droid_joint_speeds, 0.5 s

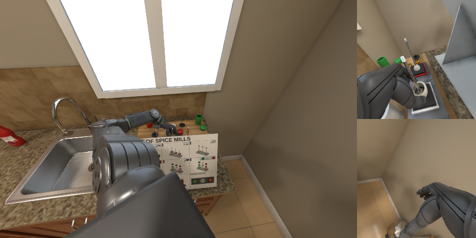R joints -9 133 44 118 111 -68 55, 429 -199 1472, 0 0 -100, 100 0 0, 81, tips 13 -10 103, 18 89 104, 3 90 105, -11 90 102, -24 88 86. L joints -32 62 18 74 118 -56 -53, 334 525 996, -7 -38 -92, -98 21 -2, 19, tips 12 -18 104, 13 -60 105, 6 -38 53, -8 -36 47, -18 -35 43. Torso joints 941. Base. Head 58 42. Camera 97 73 1619, 39 63 -67, 85 -53 0

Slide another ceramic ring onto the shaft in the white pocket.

[0.00, 0.00, 0.00, -0.01, 0.00, 0.00, 0.00, 0.00, 0.000, 0.000, 0.000, 0.000, 0.000, 0.000, 0.000, 0.000, 0.000, 0.000, 0.000, 0.000, 0.000, 0.000, 0.000, 0.05, 0.01, -0.10, -0.05, 0.05, 0.03, -0.05, 0.96, 0.000, 0.000, 0.000, 0.000, 0.000, 0.000, 0.000, 0.000, 0.000, 0.000, 0.000, 0.000, 0.000, 0.000, 0.000, -0.001, 0.000, 0.000, 0.000, 0.00, 0.00]
